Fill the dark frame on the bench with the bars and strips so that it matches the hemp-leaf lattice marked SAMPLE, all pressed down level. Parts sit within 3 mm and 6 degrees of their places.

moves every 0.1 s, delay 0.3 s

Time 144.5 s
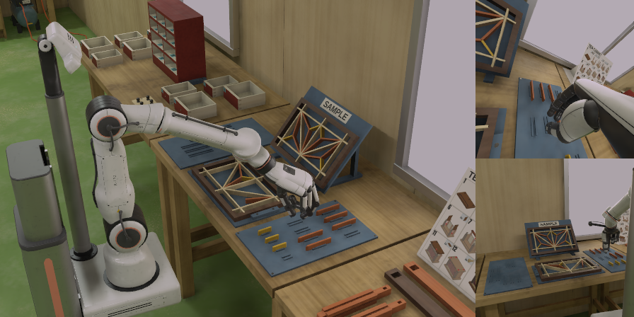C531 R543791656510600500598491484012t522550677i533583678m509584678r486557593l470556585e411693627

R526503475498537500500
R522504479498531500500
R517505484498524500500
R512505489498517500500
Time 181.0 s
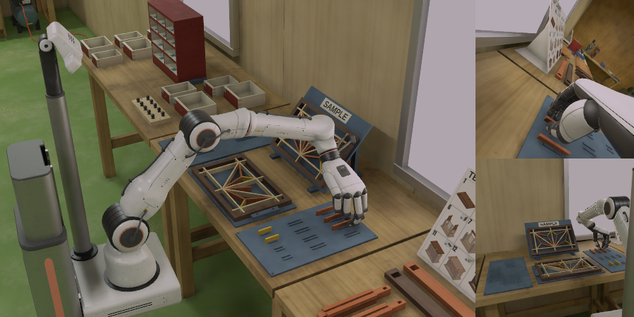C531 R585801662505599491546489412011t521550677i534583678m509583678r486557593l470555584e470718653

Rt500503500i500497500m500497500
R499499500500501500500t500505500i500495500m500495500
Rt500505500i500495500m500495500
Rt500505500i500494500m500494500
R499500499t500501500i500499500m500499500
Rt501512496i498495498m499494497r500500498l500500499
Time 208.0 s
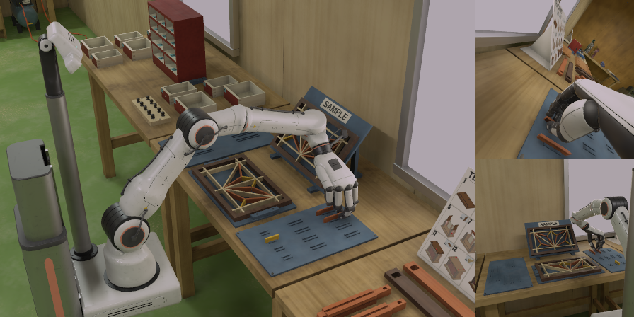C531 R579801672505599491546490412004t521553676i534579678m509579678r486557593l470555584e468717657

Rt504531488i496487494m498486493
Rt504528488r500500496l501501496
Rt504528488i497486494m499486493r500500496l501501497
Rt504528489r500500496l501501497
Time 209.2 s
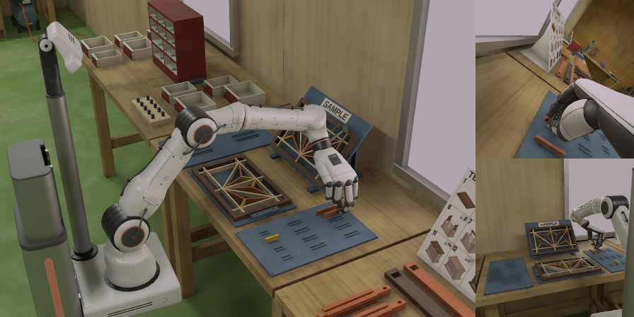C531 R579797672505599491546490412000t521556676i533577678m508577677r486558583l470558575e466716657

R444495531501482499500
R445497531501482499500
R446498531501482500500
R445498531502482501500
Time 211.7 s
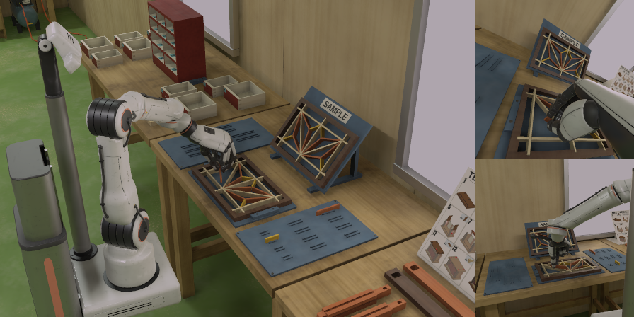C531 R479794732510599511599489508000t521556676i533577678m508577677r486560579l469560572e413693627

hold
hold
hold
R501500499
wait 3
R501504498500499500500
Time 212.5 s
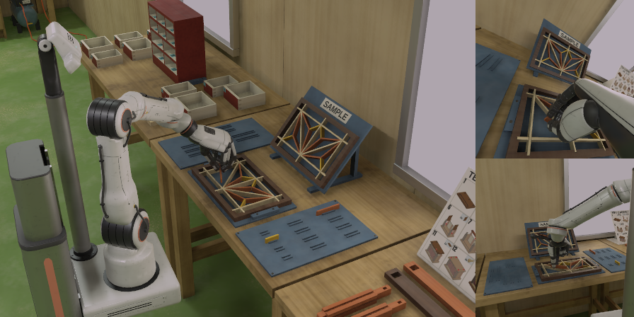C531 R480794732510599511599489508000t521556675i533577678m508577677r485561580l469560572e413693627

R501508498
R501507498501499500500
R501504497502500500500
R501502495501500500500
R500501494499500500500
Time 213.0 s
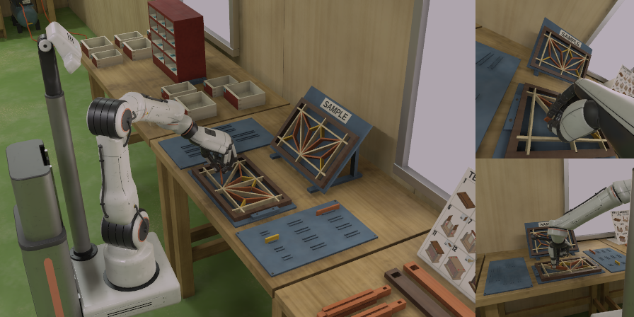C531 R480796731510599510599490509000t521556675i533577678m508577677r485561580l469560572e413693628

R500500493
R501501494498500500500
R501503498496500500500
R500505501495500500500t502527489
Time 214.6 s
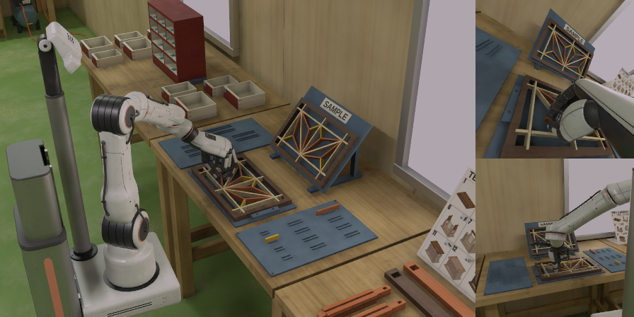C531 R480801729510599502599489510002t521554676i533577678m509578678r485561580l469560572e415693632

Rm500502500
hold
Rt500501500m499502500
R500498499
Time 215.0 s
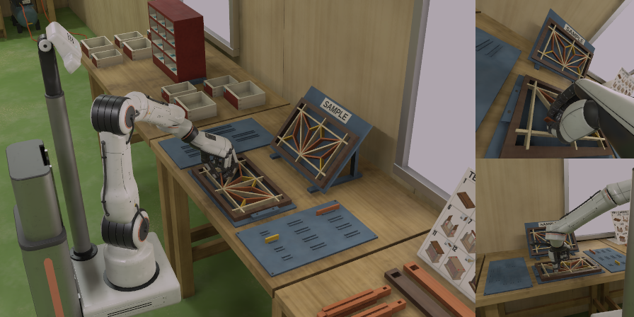C531 R480801729510599502599489510006t521552676i533580678m509580677r485561580l469560572e415693632

R501493499
R501486499m500501500r501500500l499500500
R508483495500503500500t500499500i500502500m501501500r501499502l499499502
R521483489500508500500r500500505l501497507
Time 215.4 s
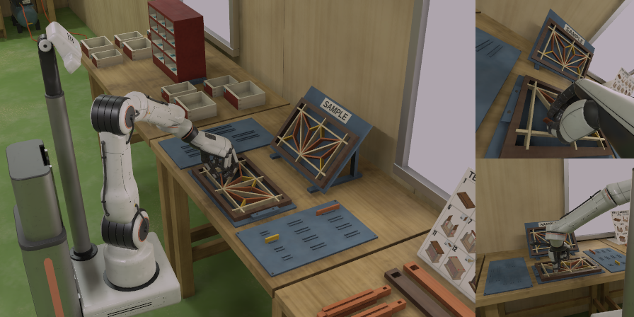C531 R480800729510599502599489510007t521552676i533580678m508581677r485561580l469560572e415693632

R537486481500513500500t500498500r500498505l501498505
R549491475500518500500i501501500r500497509l502498507
R555494472500520500500r500498507l501499505
R557496471500521499500m500501500r500499507l501498504
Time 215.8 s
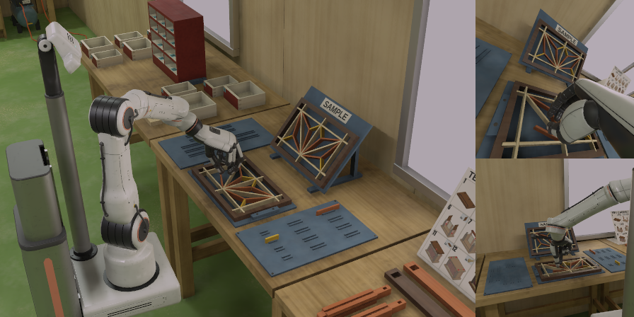C531 R487793726511599501599489502009t521551676i533582678m509582677r486560583l468557577e414693630

R557497471499521499500l500500502
R558498471499521499500t501499501m500501501l501500502
R558499471499521498500
R558500470499522498500
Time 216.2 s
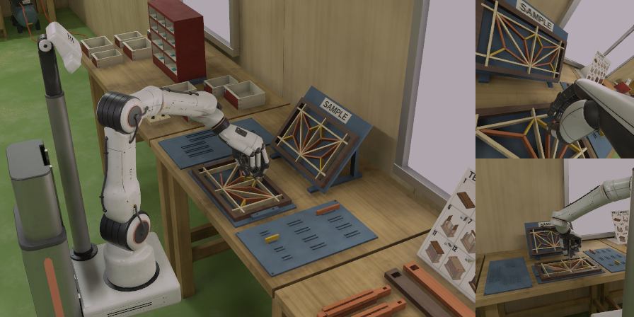C531 R510791714509600499596491472011t521550676i534583678m509583677r486557592l469555583e419693637

R558500471499521498500
R558500472499521498500
R557501471499521498500
R558503470499521499500
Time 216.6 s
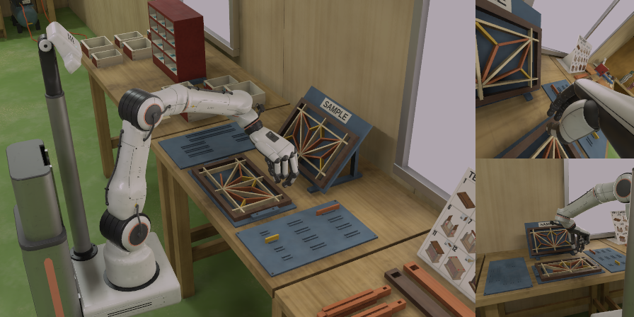C531 R536790701507600496582491443012t521549677i534583678m509584678r486557594l470556584e431696647

R553504473499519499500
R542504478499515498500
R531504484499511498500
R521504489499507499500
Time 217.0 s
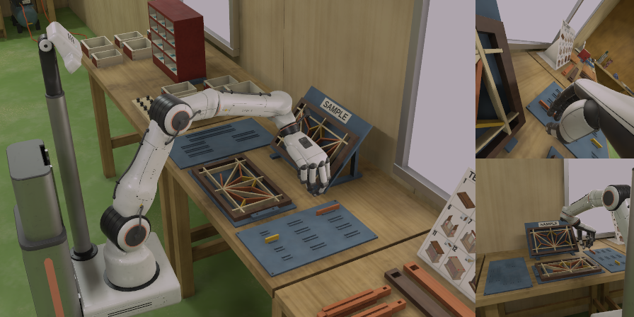C531 R561791689505600493560491421012t521549677i534583678m509584678r486557594l470556584e450705656

R513504494500504499500
R506503496500502498500
R501502498
R500501499
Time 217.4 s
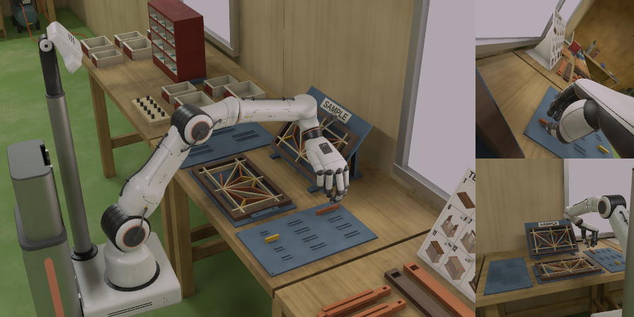C531 R573793683504600491547490412012t521549677i534583678m509584678r486557594l470556584e464716660

R500500500500500500500
hold
hold
R499499499
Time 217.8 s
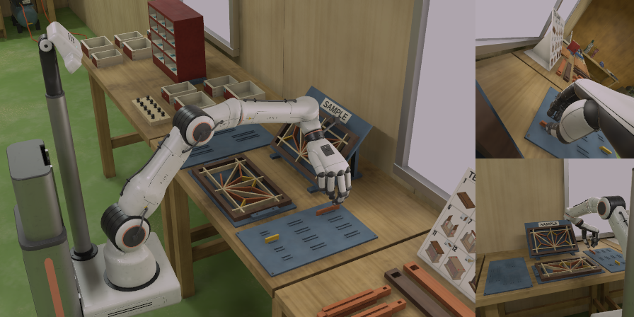C531 R574794682506599491546490412012t521549677i534583678m509584678r486557594l470556584e465717660

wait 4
R499499499
hold
hold
R498504499
R498509499
R499512500
R500511500
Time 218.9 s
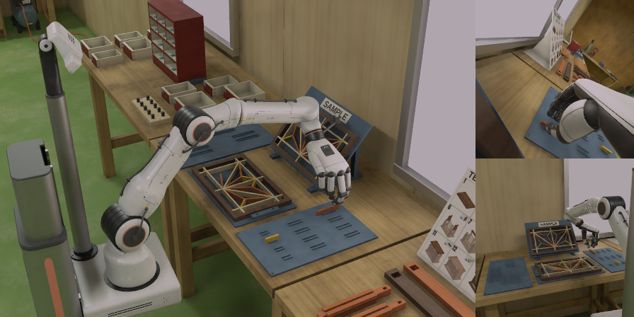C531 R574794682505599491546490412012t521549677i534583678m509584678r486557594l470556584e465717660

R499509499
R499505499
R499502499
hold
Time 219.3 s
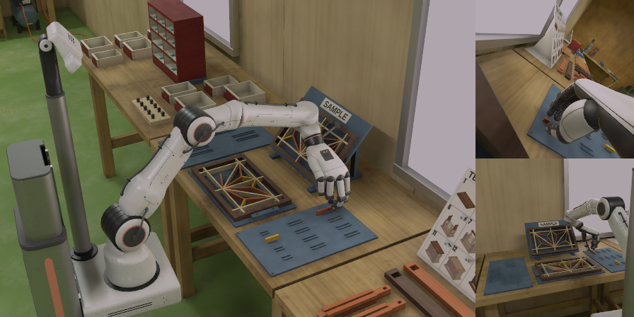C531 R574799683505599491546490412012t521549677i534583678m509584678r486557594l470556584e466718661

R500500499
hold
hold
hold
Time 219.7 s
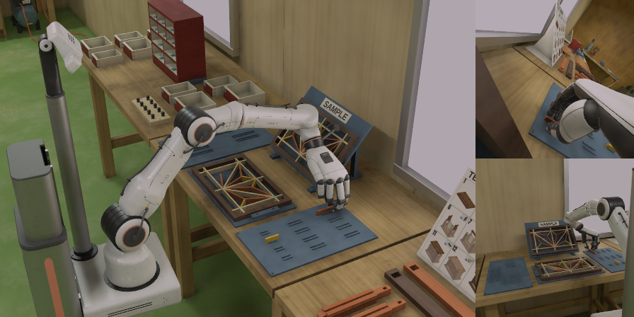C531 R574801682505599491546490412012t521549677i534583678m509584678r486557594l470556584e466718661

Rt500506500i500496500m500494500
hold
Rt500506499i500495500m500494499
Rt500501499i500495500m500499499
R499499499t500502499i499500500m500498499
Rt501513496i498496498m500493497r499500498l500500498
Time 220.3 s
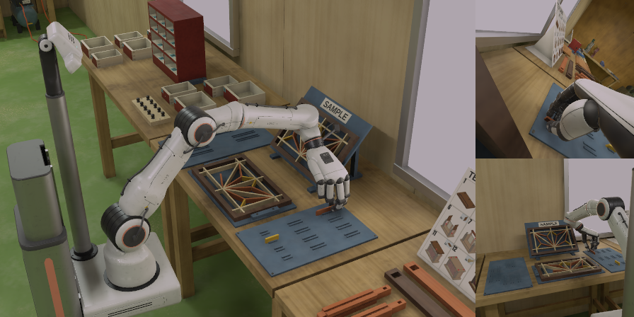C531 R574801682505599491546490412004t522554677i534580678m509579679r486557594l470556584e466718661

Rt502525492i497491496m499488495r500500496l500500496
Rt503531488i497486494m499484492r500500496l501500496
Ri497485494r500500496l501501496
Rm499483491r500500496l501501496
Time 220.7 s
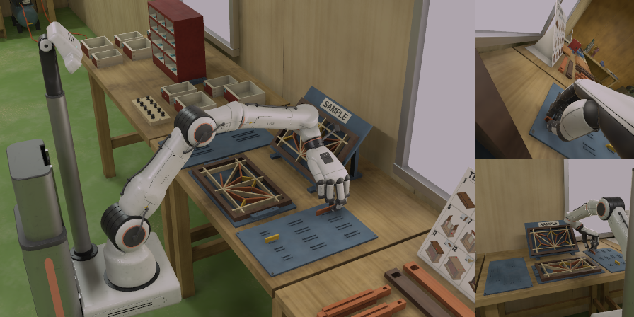C531 R574801682505599491546490412001t521556676i533579678m509579678r486557592l470556583e466718661

R499498500r500500496
R499497500r500501496l500501497
R500492500r499501496l500501497
R499484500
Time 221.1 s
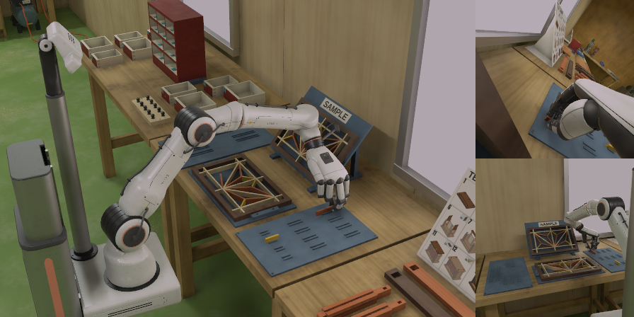C531 R574801682505599491546490412000t521557676i533578678m510579678r486557587l470557578e466718661

R495480502500495500500m498484492r499501497l500501497
R486480506500486500500
R477483511500476499500r500502498l500501498
R469487515501469499500
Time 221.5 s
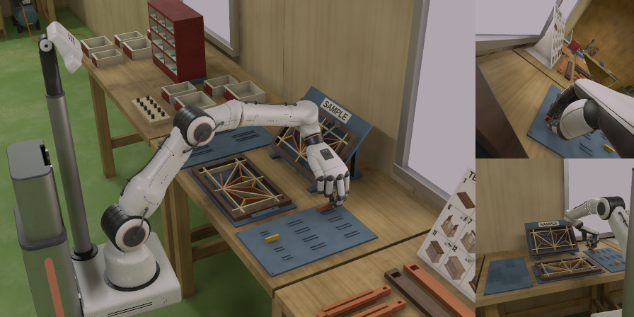C531 R574798683505599491546490412000t521557676i533578678m510578678r486558583l470558575e466717661

R465492517501465499500
R464495517501463499500r500502499
R462496519502461500500
R462497520502460501500
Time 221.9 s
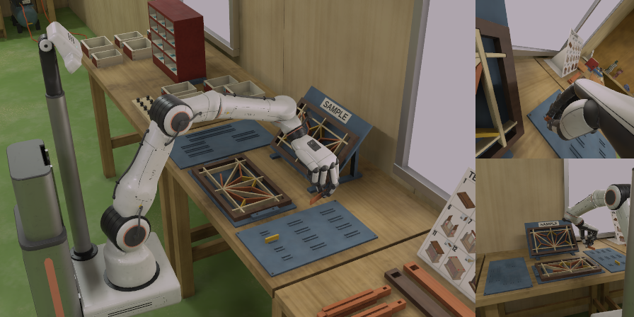C531 R563791688509599494576489436000t521557676i533578678m510578678r486560580l469559572e451705654

R465497518502462500500
R468498516503466501500
R472498514503470501500
R478498511502475501500
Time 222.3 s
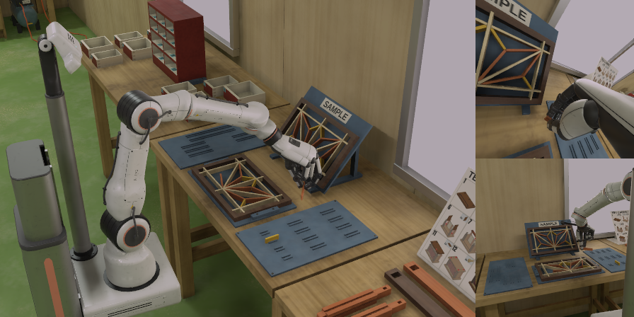C531 R548790698511599500599489490000t521557676i533578678m510578678r486561580l469559572e431695641

R482498509502480501500
R484499508502482501500
R485500508502483501500
R485499508502484501500
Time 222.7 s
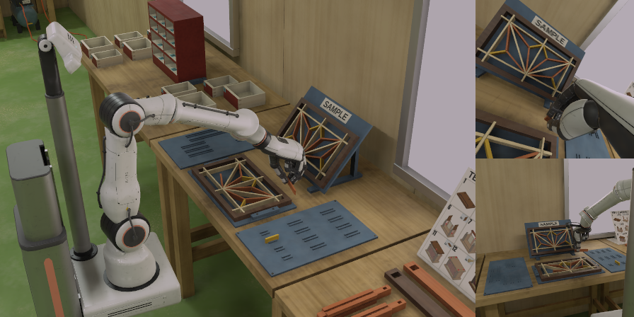C531 R537789704510599505594489531000t521557676i533578678m510578678r486561580l469559572e421693633

R485499508502484502500
R485499508501483502500
R485499509501482501500
R482499511502480501500
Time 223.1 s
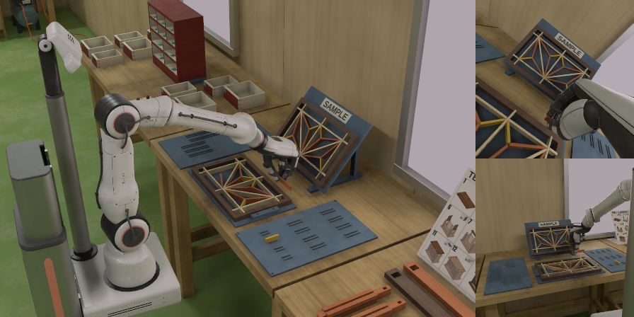C531 R530789708508599509583489554000t521557676i533578678m510578678r486561580l469559572e418693630

R480499512502477502500
R477499514501473502500
R473500516501469502500
R468500519502464502500
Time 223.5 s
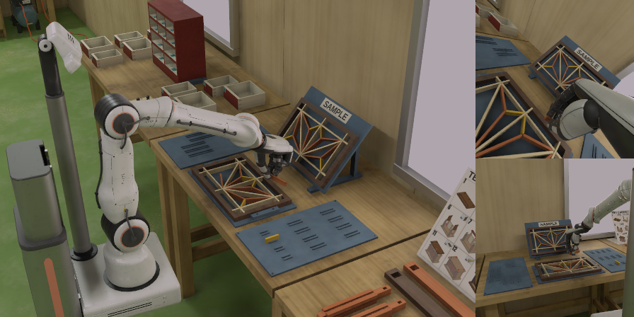C531 R522789712505599511564489576000t521557676i533578678m510578678r486561580l469559572e418693630

R467500521502462503500
R466501522501461503500
R464502522500460504500
R464502522500460504500
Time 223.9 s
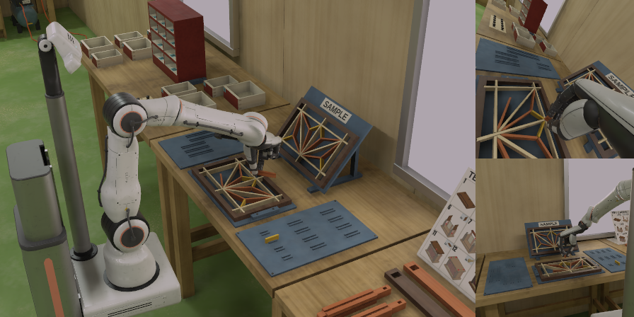C531 R511789719500599511528489596000t521557676i533578678m510578678r486561580l469559572e422693633

R465502522500460504500
R469503519500465503500
R474504516499472503500
R481504511499480503500
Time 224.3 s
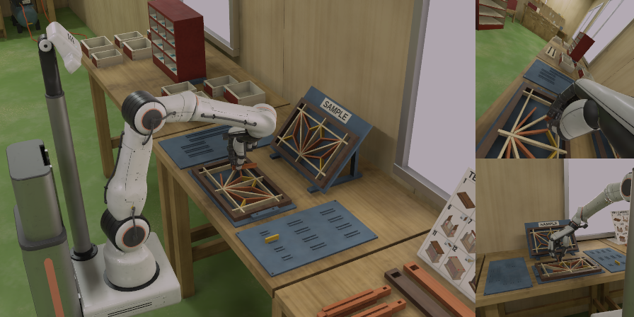C531 R495790728492599508470490595000t521557676i533578678m510578678r486561580l469559572e434696641

R488504507500487503500
R493503503500492502500
R496503501500496501500
R498502500t504528488i498486494m498483491
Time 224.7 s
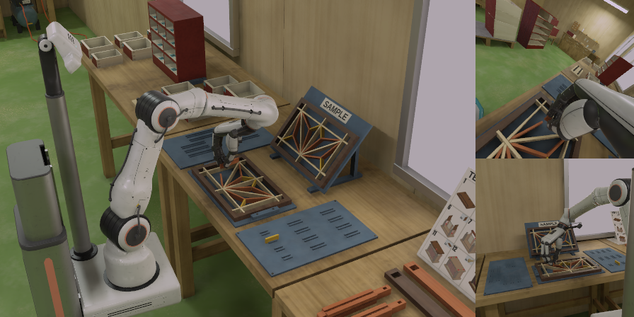C531 R483792736488599502431491571000t521557676i533578678m510578678r486561580l469559572e442700651

R499500500500500501500
hold
hold
hold
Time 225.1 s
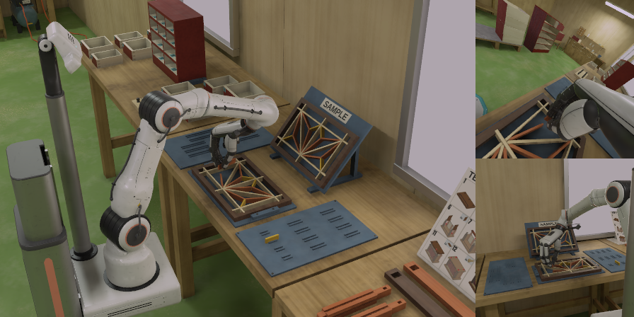C531 R482793736487599501427490567000t522557676i534578678m510578678r486561580l469559572e444702653

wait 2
R500504499499497499500
R500509499498495497500
R500508500498497498500
R501504500499499500500
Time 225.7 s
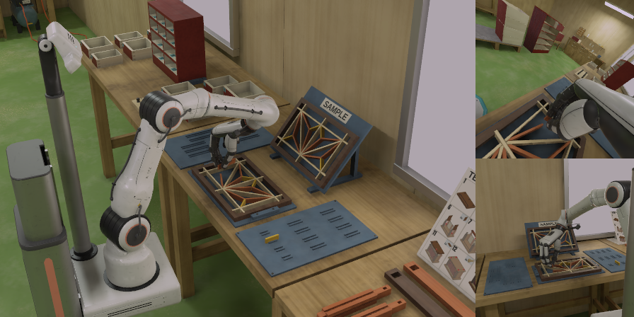C531 R482794737487599501427490567000t522557676i534578678m510578678r486561580l469559572e444702654

R503501502
R503501503
R503501503501500499500
R503501502502500498500
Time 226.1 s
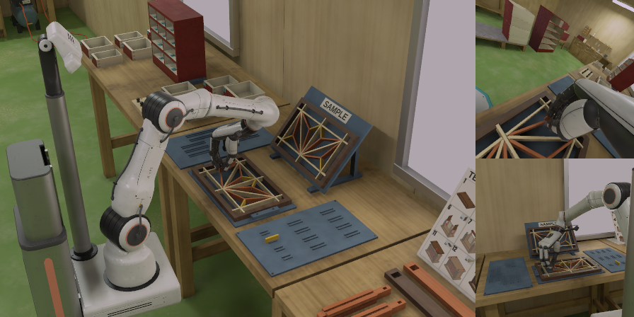C531 R482797737489599498424493564000t522557676i534578678m510578678r486561580l469559572e445703656

R501502500504500497500
R499504498505500496500
R498505497504500496500
R498505497503499497500
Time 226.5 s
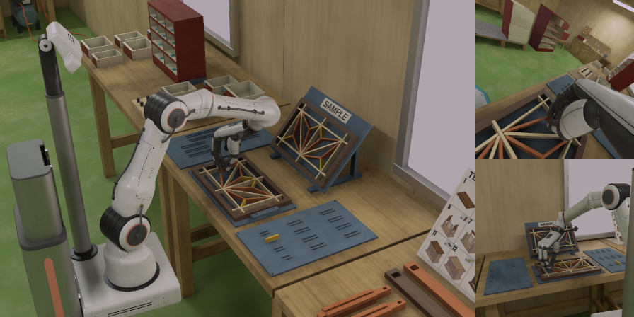C531 R484798739490599499424493564000t522557676i534578678m510578678r486561580l469559572e446704657

R499503497502499498500
hold
hold
hold
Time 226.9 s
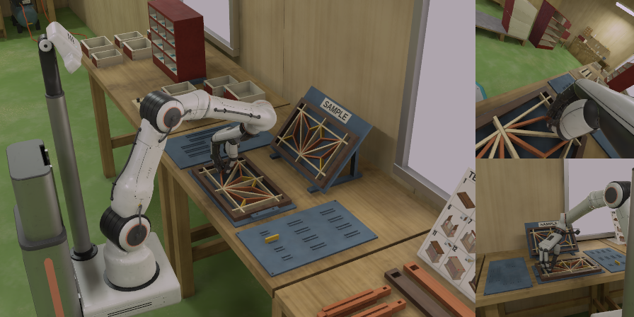C531 R484800738495600505423493563000t522557676i534578678m510578678r486561580l469559572e444702655

Rt501514495i498493498m498491496
Rt500499500i500499500m500499500
Ri500501500m500501500
Rt500499500i500502500m501502500
Rt500499500i500503500m500503500
Rt500498500i500503500m500503500
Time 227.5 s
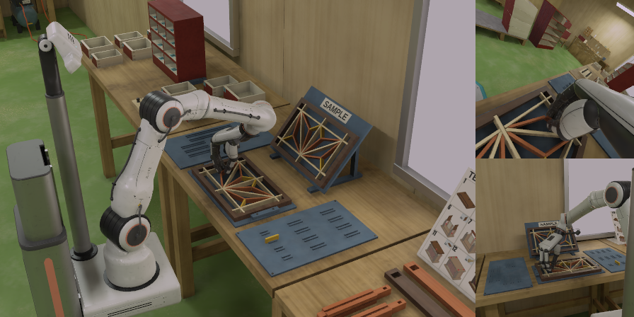C531 R484801738495600505423493563001t522556676i534579678m510578678r486561580l469559572e444702654

Rt500497500m500504500
Ri500501500m500505500
Rt500499500
Rm501504501
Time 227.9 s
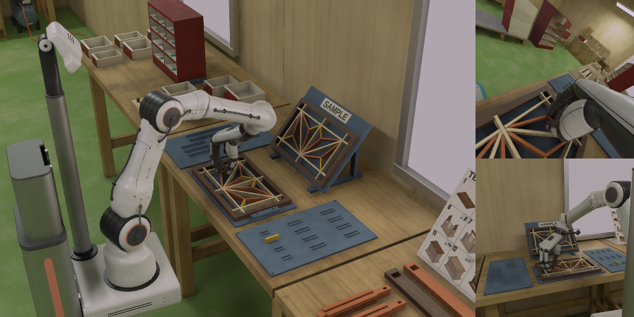C531 R484800738495600505423493563006t522553677i534582678m510580678r486561580l469559572e444702654

Rm501504502
R499498500
R499494499
R499486499m500504502
R502482491500501500500
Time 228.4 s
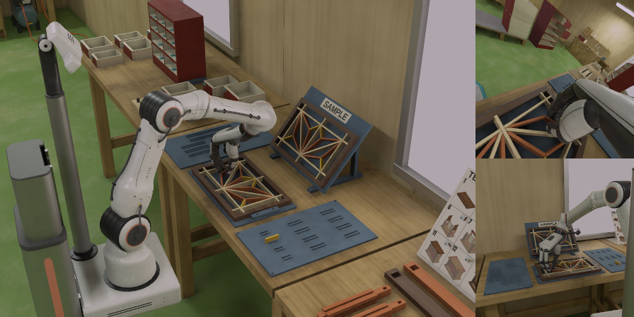C531 R484800738495600505423493563010t522551677i534583678m511582677r486561580l469559572e444702654

R508482477500503500500m499500500r500499502l500499502
R516485462501505501500t500499500m499498499r500499505l501497508
R521489450501506501500m499497499r500498505l500499506
R523494442500507501500t499499500i499500500r500497509l500499503
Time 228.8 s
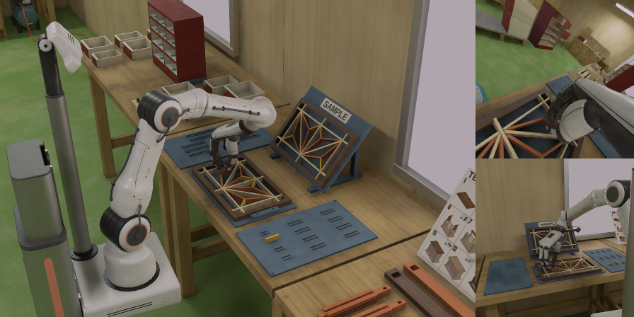C531 R484797738496600505423493563012t522551677i534583678m511586679r486561580l469559572e442701653

R523496441499507501500r500498507l501498504
R524497440499507501500r499501505l502498504
R525498440499507500500r500500503l501499505
R524500441498506500500
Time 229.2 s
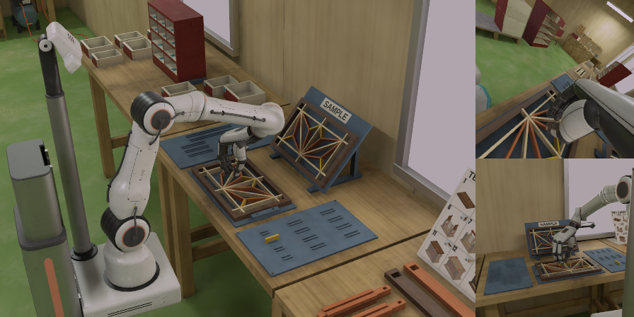C531 R492791717496600508429491570011t522550677i534583678m510583678r486558586l469557578e439698643

R524500441498506501500r500499502
R524500441499507501500
R524501440499507501500
R524502440498507500500
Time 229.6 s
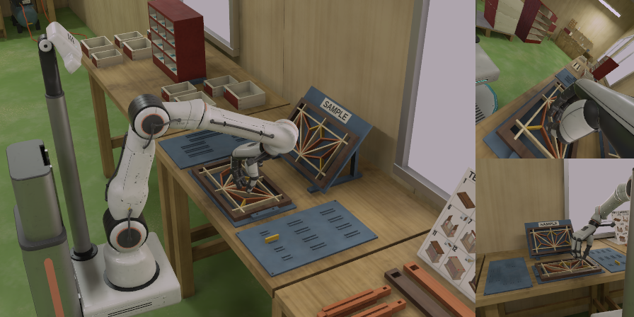C531 R503790691496600509437491577011t521550677i533583678m509583678r486558593l470555584e438696635

R524503440498507500500
R522504446498506501500
R518504456499505500500
R513505467498504500500
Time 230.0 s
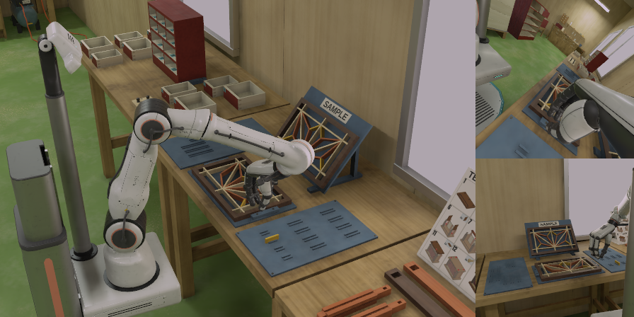C531 R512790669496599510445489583011t521550677i533583678m509583678r486557594l470555584e442697629

R508505478498502500500
R505505487
R503504493499501500500
R501503497
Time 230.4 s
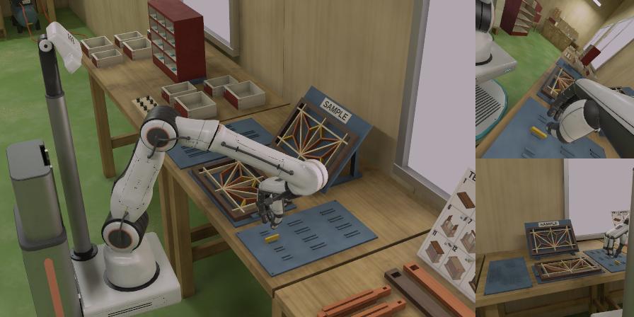C531 R521792646496599511453489588011t521550677i533583678m509583678r486557594l470555584e448700624

hold
hold
hold
hold
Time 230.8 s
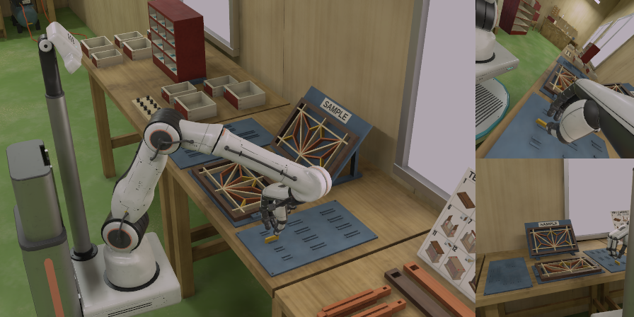C531 R523794643496599510454489588011t521550677i533583678m509583678r486557594l470555584e450701623

hold
hold
hold
R499500501
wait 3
R500504500
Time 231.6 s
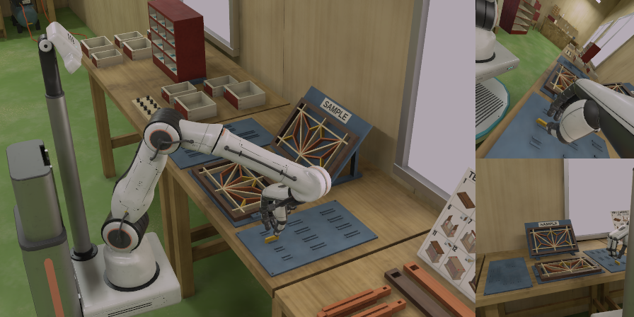C531 R523795643496599509454490588011t521550677i533583678m509583678r486557594l470555584e450700623

R500509500500499499500
R500512500
R499512500
R499510500
R500506499
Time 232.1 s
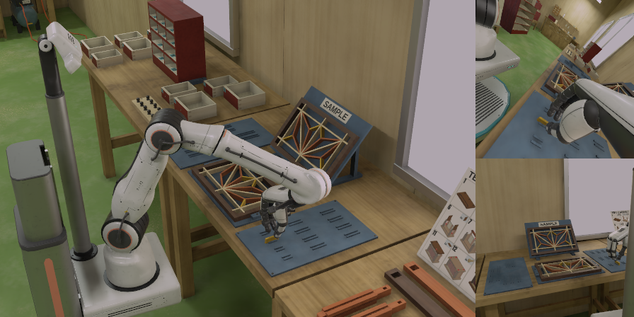C531 R524797643496600509454490588011t521550677i533583678m509583678r486557594l470555584e451701623

R500503499
R499501500
hold
hold
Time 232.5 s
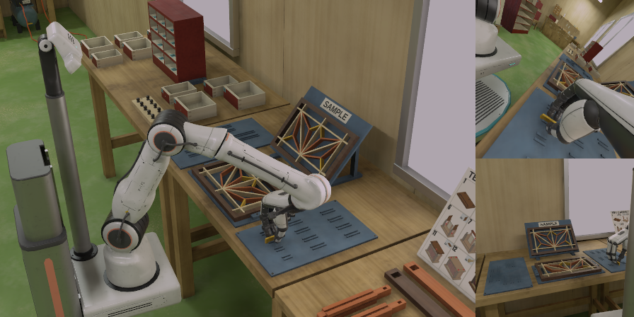C531 R524802643496600509453490588011t521550677i533583678m509583678r486557594l470555584e452702623

hold
Rt500505500i500495500m499494500
hold
Rt500505500i500495500m500494500
Rt500501500i500495500m500495500
Rt501507498i499497499m500497498r500500499
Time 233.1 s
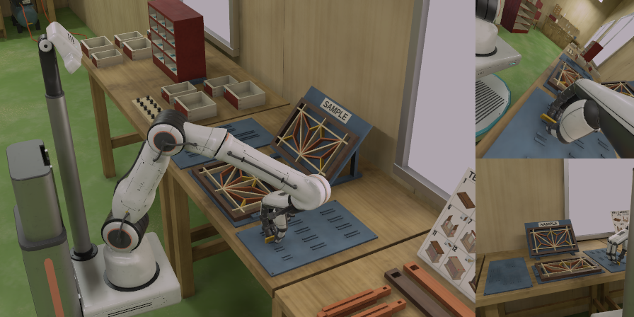C531 R524802643497600509454490588011t521550677i533582678m509583678r486557594l470555584e452702623

Rt502519493i498493496m499492495r500500496l501501497
Rt503530488i497488494m499487492l501501496
Rt504530488i497486494m499485492r500500496
Rr500500496l501501496
